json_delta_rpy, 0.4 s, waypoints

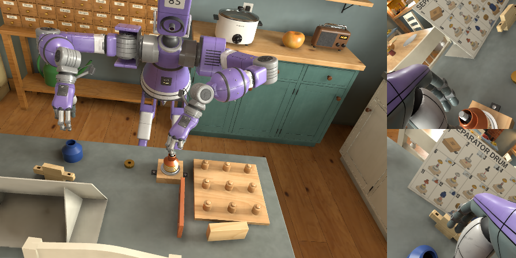R 478 -338 175, -1 0 -100, 100 -2 -1, 60, tips 15 9 125, 24 83 125, 6 84 125, -10 40 66. L 540 50 145, 0 0 -100, -83 56 0, 32, tips 15 -22 125, 24 -69 126, 7 -68 126, -10 -42 56. Base. Camera 1346 -18 888, -77 12 -62, 3 99 14

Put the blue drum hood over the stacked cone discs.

{"right": {"position": {"x": 6.7, "y": -2.3, "z": -46.1}, "rotation": {"roll": 0.5, "pitch": -0.5, "yaw": 1.5}, "grip": 0.56, "thumb": {"thumb_x": 0.0, "thumb_y": 4.9, "thumb_z": 0.0}, "index": {"index_x": 0.0, "index_y": -3.1, "index_z": -0.1}, "middle": {"middle_x": 0.0, "middle_y": -3.4, "middle_z": 0.0}, "ring": {"ring_x": 0.0, "ring_y": 0.0, "ring_z": 0.1}}, "left": {"position": {"x": -21.5, "y": 74.6, "z": 63.4}, "rotation": {"roll": -0.1, "pitch": 0.3, "yaw": 10.1}, "grip": 0.48, "thumb": {"thumb_x": 0.0, "thumb_y": 6.0, "thumb_z": 0.0}, "index": {"index_x": 0.0, "index_y": -7.9, "index_z": 0.0}, "middle": {"middle_x": 0.0, "middle_y": -8.7, "middle_z": 0.0}, "ring": {"ring_x": 0.0, "ring_y": 2.2, "ring_z": 9.1}}, "base": {"forward": 0.0, "left": -0.1, "turn_left": 0.0}}
